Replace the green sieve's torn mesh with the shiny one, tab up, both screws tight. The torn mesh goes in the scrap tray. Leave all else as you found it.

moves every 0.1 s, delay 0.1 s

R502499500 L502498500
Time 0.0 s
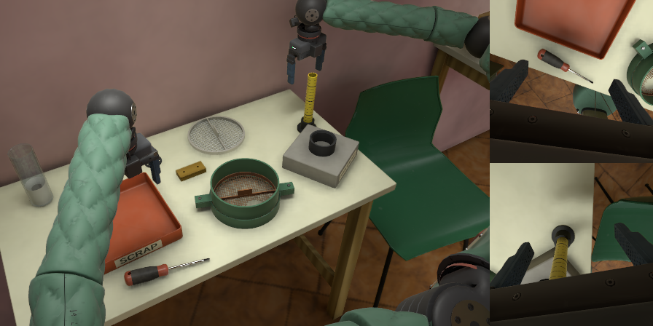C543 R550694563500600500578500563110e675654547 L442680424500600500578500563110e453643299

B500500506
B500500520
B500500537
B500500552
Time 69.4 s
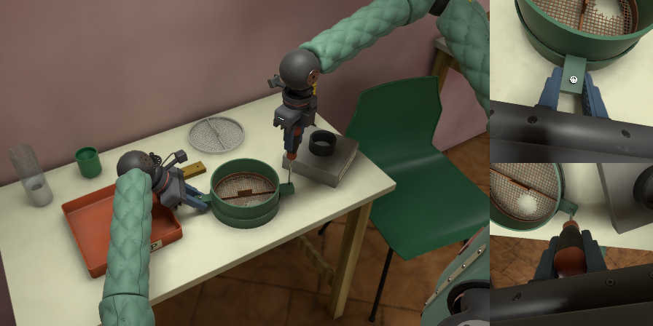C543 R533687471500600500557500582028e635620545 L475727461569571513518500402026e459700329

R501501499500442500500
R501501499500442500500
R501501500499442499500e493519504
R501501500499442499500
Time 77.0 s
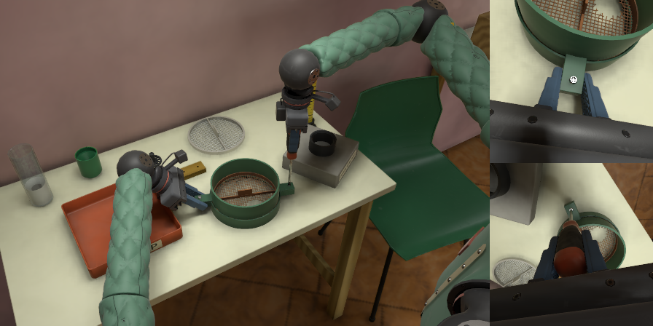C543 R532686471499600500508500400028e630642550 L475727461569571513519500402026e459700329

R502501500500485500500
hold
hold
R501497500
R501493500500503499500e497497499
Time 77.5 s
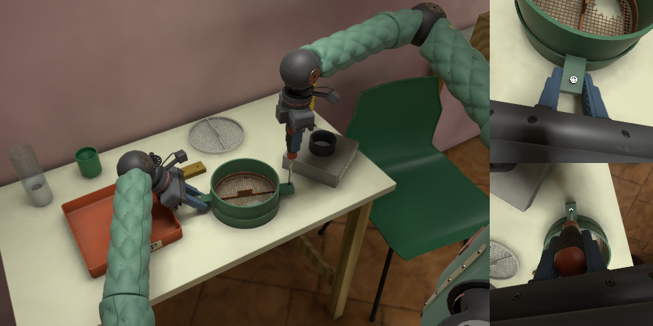C543 R533686471499600500530500404028e630645550 L475727461569571513519500402026e459700329

R501493500500522499500e497493498
R501496499500543500500e498493498
R501498499500554500500e499492498
R501498499500557500500
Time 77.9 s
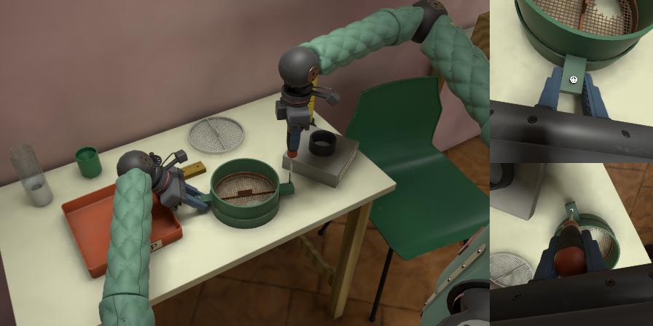C543 R533685471500600500501500400028e630642550 L475727461569571513518500402026e459700329

R501498500501557500500
R502498500501556500500e499492498
R502498499500558500500
R501498499500558500500e500490498
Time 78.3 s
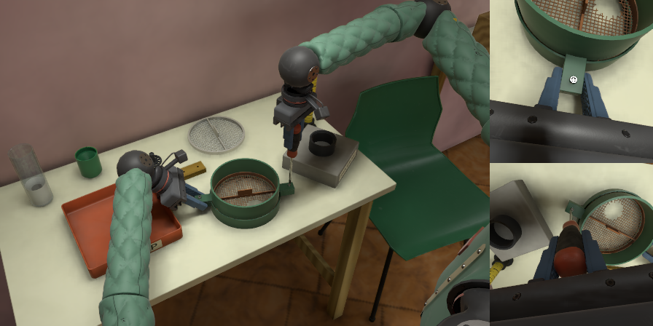C543 R533685471500600501428501430028e631638549 L475727461569571513518500402026e459700329

R501499499500557500500
R501498499500557500500e499489497
R501498499500556500500
R501498500500557500500e499490497
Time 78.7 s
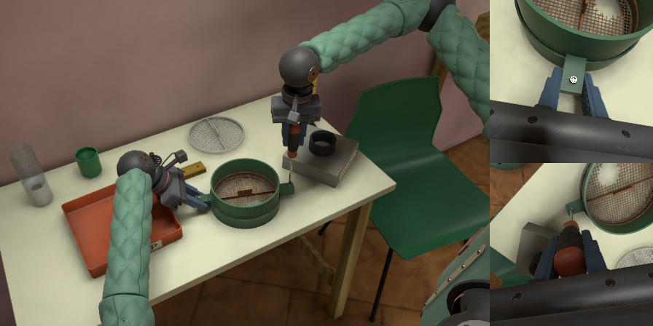C543 R533685471500600500400500504028e632633548 L475727461569571513518500402026e459700329

R501499499500558500500
R501498499500558500500e499490497
R501498499500558500500
R501498499500556500500e499489496
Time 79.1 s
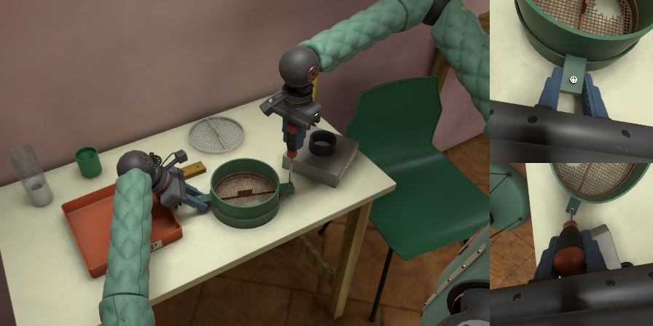C543 R533685471500600500442500581028e634626547 L475727461569571513518500402026e459700329

R502499499500557500500
R501498499500557500500e499488496
R501498499500556500500
R500498499500557500500e497487495
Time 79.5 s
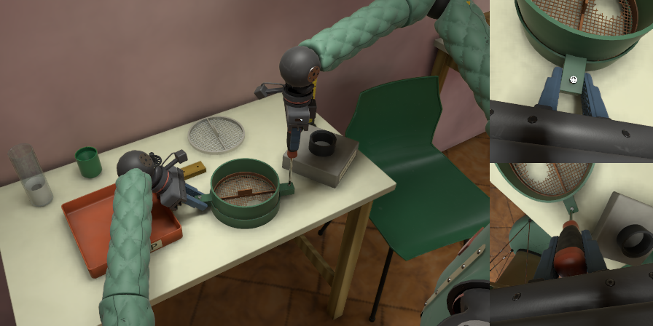C543 R533685471500600499519501598028e635620545 L475727461569571513518500402026e459700329

R501498499500557500500
R501498499500558500500e498486494
R501499499500557500500
R500499500500553500500
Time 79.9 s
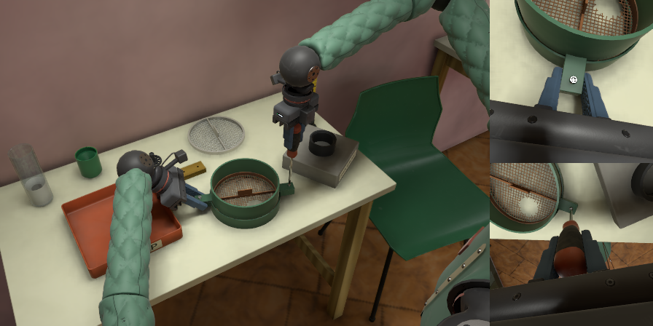C543 R533685471500600499584500554028e636613543 L475727461569571513518500402026e459700329

R500502500500534500500e495496497
R501505500500510500500
R502505499500480500500
R502501499500457500500e493516505
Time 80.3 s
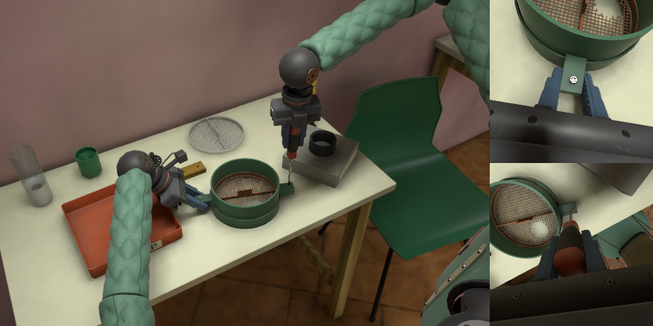C543 R533686471500600500598500518028e636612542 L475727461569571513519500402026e459700329

R501501499500446500500
R501501500500443500500e493520506
R501501500499442500500
R501501500499442500500e494520506
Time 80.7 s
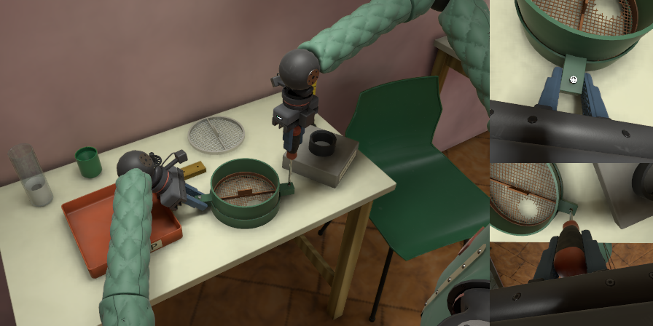C543 R533686471500600500557500582028e635619545 L475727461569571513519500402026e459700329

R501501499499442500500
R501501499500441500500e493518505
R501501499500442500500
R501501499499443500500e494518504
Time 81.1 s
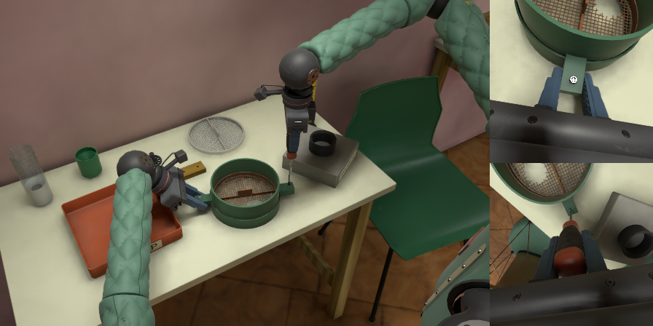C543 R533686471500600500490500599028e634623546 L475727461569571513519500402026e459700329

R501501499499442500500
R501501499499441499500e493518504
R501501499500442499500
R502501499499442499500e494517503
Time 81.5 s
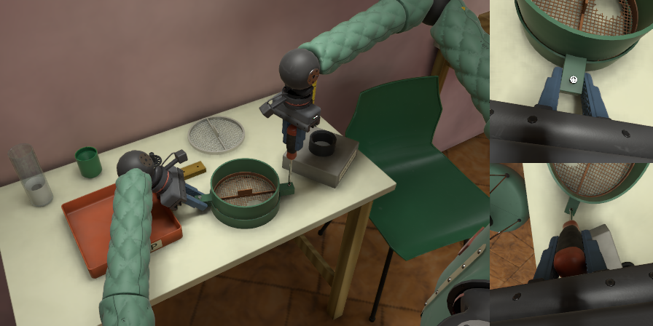C543 R533686471500600500421500562028e633629547 L475727461569571513519500402026e459700329

R502501499499443500500
R502501499499442499500e494517503
R501501499500442499500
R501501499500442499500e493516502
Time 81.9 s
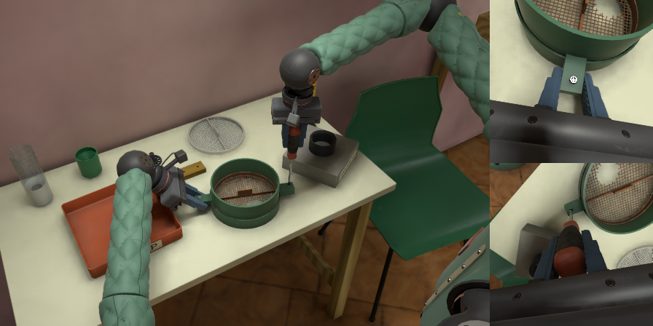C543 R533686471499600501401499486028e632634548 L475727461569571513519500402026e459700329

R502501499500441499500
R502501499500443499500e494516502
R502501499500442499500
R501501500500443499500e493515501
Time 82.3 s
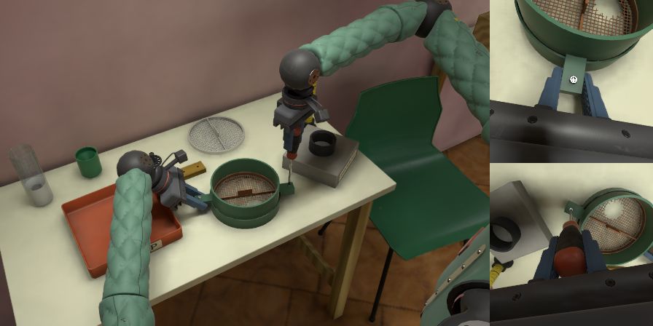C543 R532686471499600501450500413028e631640550 L475727461569571513519500402026e459700329

R501501500500441499500
R501501500500446499500e494514501
R502501499500465500500
R502501500500485500500
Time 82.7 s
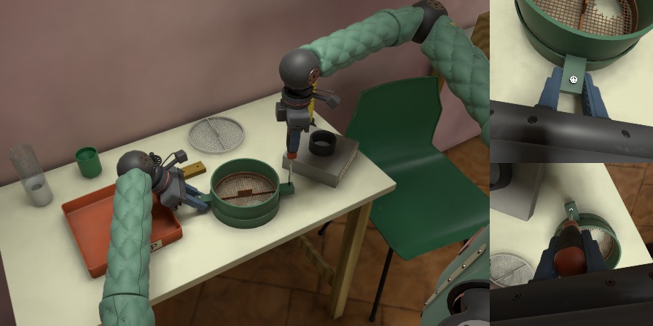C543 R532686471499600500518500402028e630643550 L475727461569571513519500402026e459700329

hold
R501501500
R501500499
R501497499
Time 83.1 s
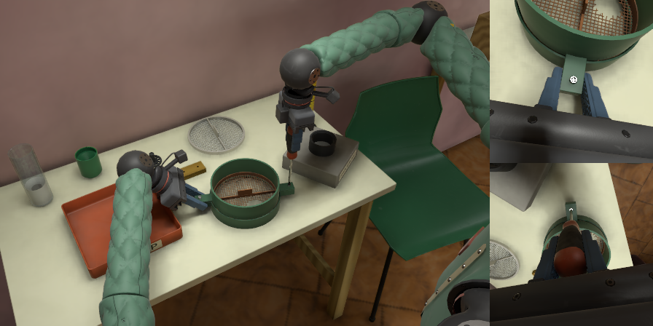C543 R533686471499600500530500405028e630644550 L475727461569571513519500402026e459700329

R501493500500504499500
R501493500500522499500e498495499
R501495499500543500500e499491498
R501498499500555500500e499492498
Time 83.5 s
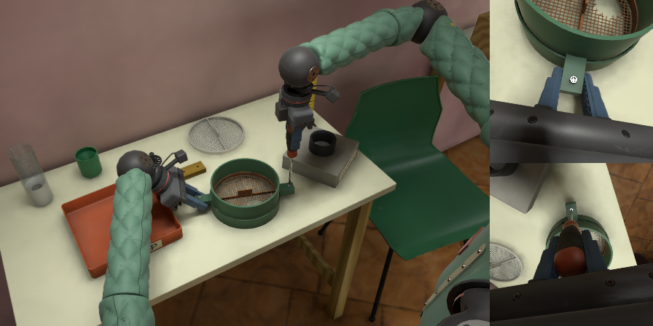C543 R532685471500600500519500402028e630642550 L475727461569571513518500402026e459700329

R502498500500556500500
R501498500500557500500e499492498
R501499499501557500500
R501498499501556500500e499490498
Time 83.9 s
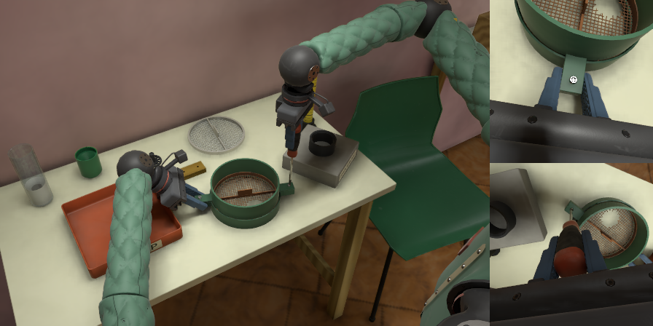C543 R533685471500600500443500418028e631638549 L475727461569571513518500402026e459700329

R502499499500557500500
R502498500500558500500e500491498
R501499500500557500500
R501498499500558500500e499489497
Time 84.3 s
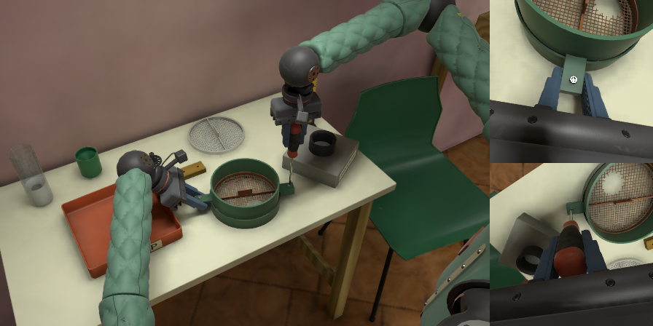C543 R533685471500600500401500483028e632633548 L475727461569571513519500402026e459700329

R501498499500557500500
R501497499500558500500e499489496
R501499499500557500500
R501499499500557500500e498489496
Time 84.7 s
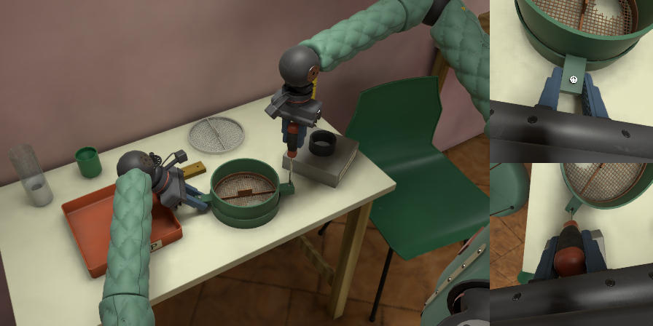C543 R533685471501600500420500560028e633628547 L475727461569571513519500402026e459700329

R501498499500557500500
R501498499500557500500e498487495
R501499499500557500500
R501498499500557500500e498488495
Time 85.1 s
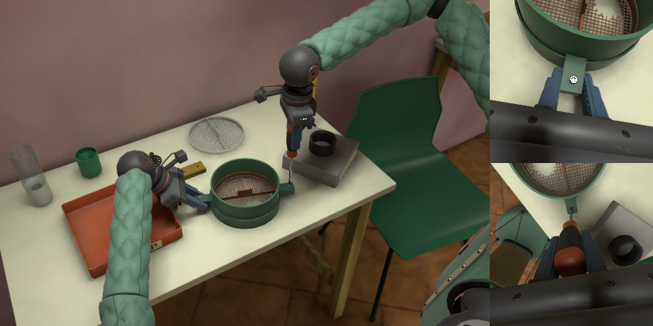C543 R533685471500600500489501599028e635622546 L475727461569571513518500402026e459700329

R501498499500557500500
R501498499500556500500e498487494
R501498499500558500500
R500498499500557500500e497486494
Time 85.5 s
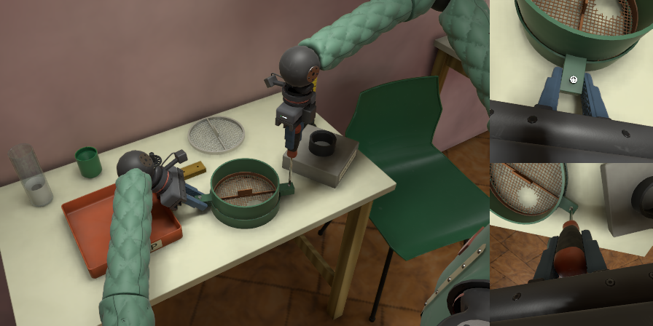C543 R533685471500600499572500570028e636614543 L475727461569571513518500402026e459700329

R500499499500553500500
R501502499500535500500
R502506499500510500500
R501505500500480500500e494511503
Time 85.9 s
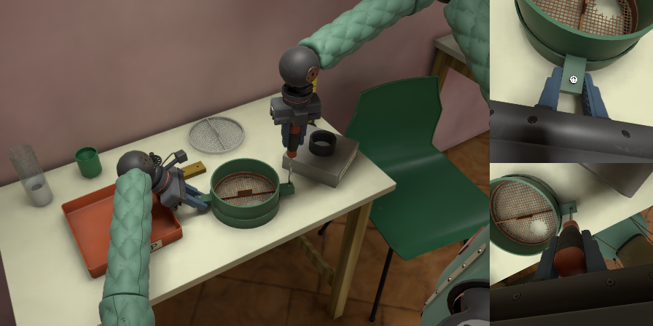C543 R533685471500600499598500518028e636610541 L475727461569571513519500402026e459700329

R501502499500457500500e493516505
R501501500500445500500
R501501500500442500500e493522508
R501501500499442500500
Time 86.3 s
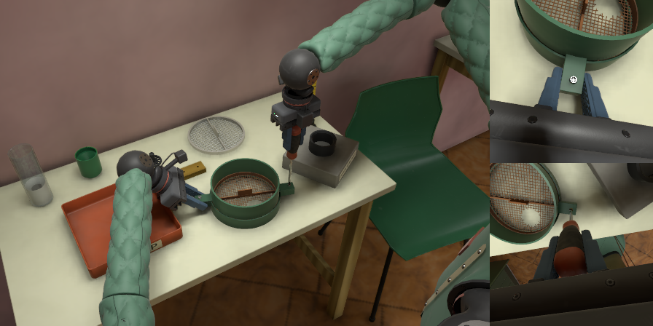C543 R533686471500600500579500561028e635614543 L475727461569571513519500402026e459700329

R501501499499442500500e494519506
R501501499499442500500
R501501499499441500500
R501501499499443500500e493520505
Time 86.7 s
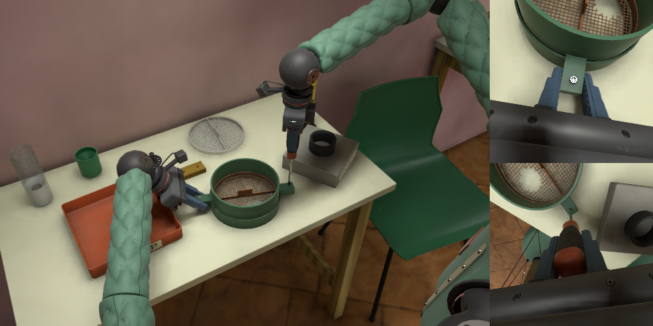C543 R533686471500600500510500599028e634620545 L475727461569571513519500402026e459700329

R501501499499441500500
R501501499499441500500e494518504
R501501499499442500500
R501501499499441499500e493518504
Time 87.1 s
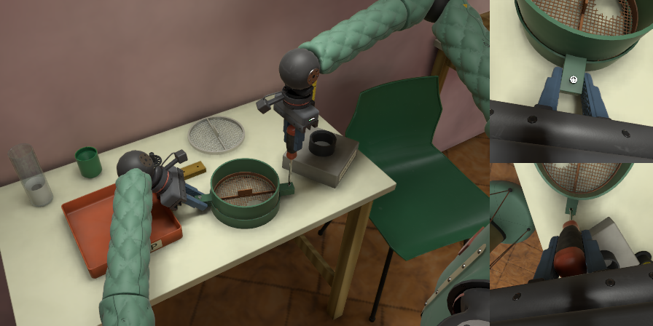C543 R533686471500600501436500577028e634626547 L475727461569571513518500402026e459700329

R501501499499442499500
R502501499499443499500e494517503
R502501499499443500500
R502501499500442499500e494517503
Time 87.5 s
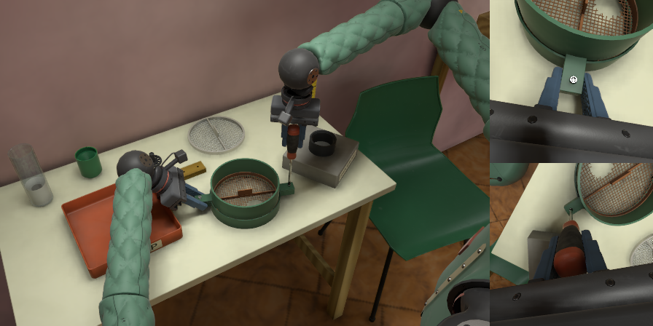C543 R533686471500600501400500496028e632633548 L475727461569571513518500402026e459700329

R501501499500441499500
R501501499500442499500e493515502
R501501499500443499500
R502501499500442499500e494515502
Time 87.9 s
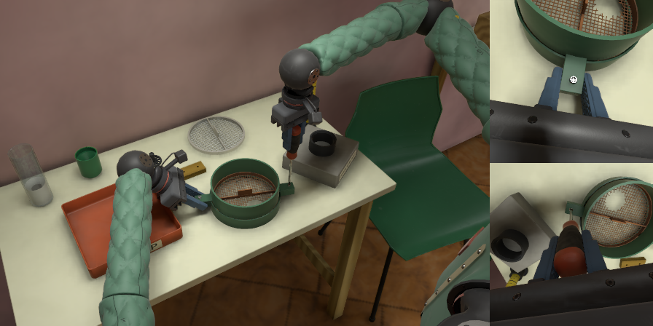C543 R532686471499600501427500432028e631636549 L475727461569571513519500402026e459700329

R502501500500441499500
R502501500499441499500e496516502
R501501500500445499500
R501501499500464499500
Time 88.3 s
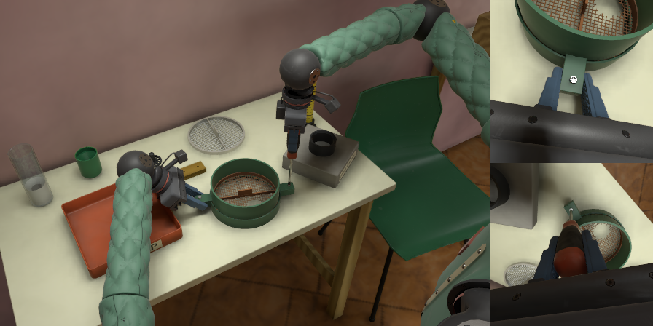C543 R533686471499600500509500400028e630642550 L475727461569571513519500402026e459700329

R501501500500485499500
hold
R502501500
R502500500
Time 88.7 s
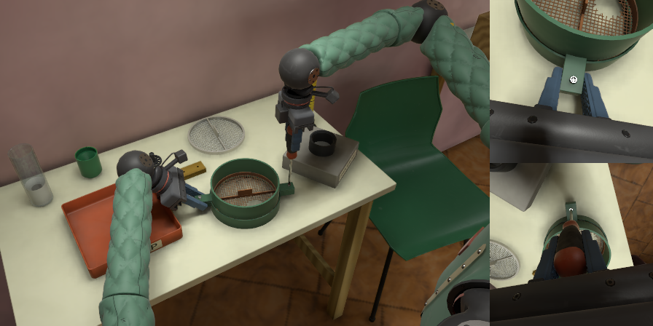C543 R532686471499600500530500405028e630643550 L475727461569571513519500402026e459700329

R502497500
R501493500500503499500
R501493500500522499500e497493498
R501495499500543500500e499490498
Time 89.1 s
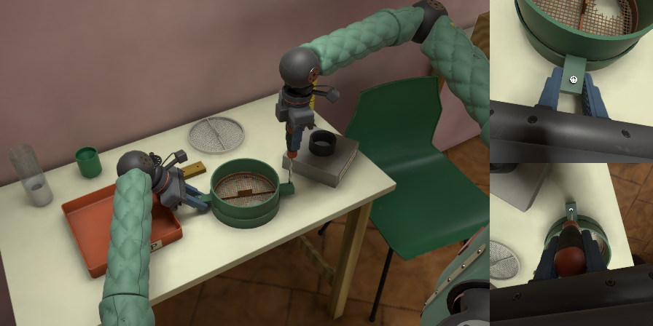C543 R532685471500600500519500402028e630641550 L475727461569571513518500402026e459700329

R502498499500555500500e500491498
R502498499500556500500
R501498500500556500500e499492498
R501498500501558500500
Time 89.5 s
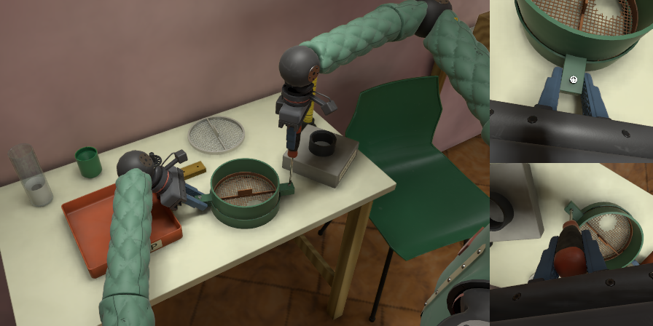C543 R533685471500600500444500417028e631637549 L475727461569571513519500402026e459700329

R501498500501557500500e498490497
R501499499500557500500
R501498499500557500500e499490497
R501498499500556500500
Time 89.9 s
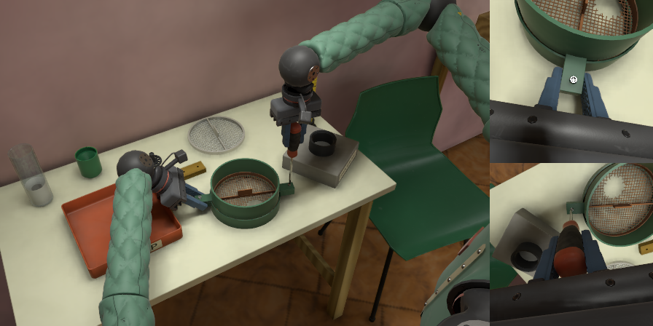C543 R533685471500600500403500475028e632633548 L475727461569571513519500402026e459700329

R501498499500556500500e499490497
R501499499500558500500
R501498499500558500500e499489497
R501498499500556500500
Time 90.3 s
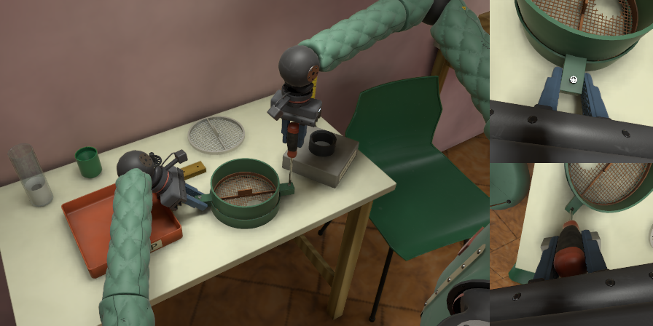C543 R533685471501600500414500552028e633628547 L475727461569571513519500402026e459700329

R501498499500558500500e499488496
R502499499500557500500
R501498499500557500500e498488495
R501498499500558500500
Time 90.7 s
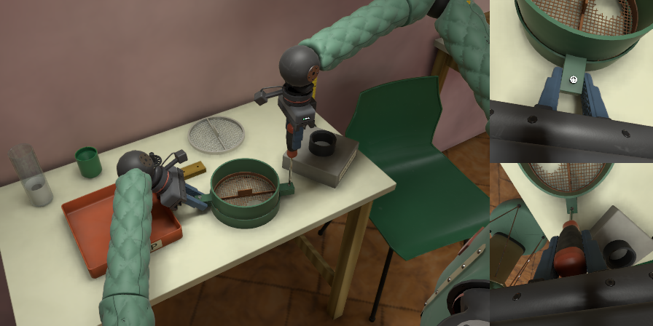C543 R533684471500600500478501597028e635622546 L475727461569571513519500402026e459700329

R501498499500558500500e498487495
R501499499500556500500
R501498499500557500500e498486494
R501499499500558500500
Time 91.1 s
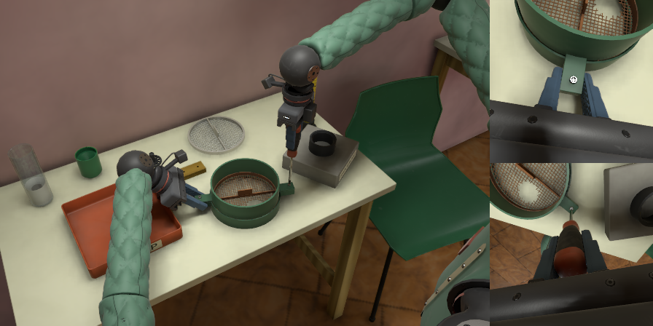C543 R533684471500600499555500583028e636616544 L475727461569571513519500402026e459700329

R500498500500558500500e497485492
R500499500500553500500
R501502500500534500500
R501505499500511500500
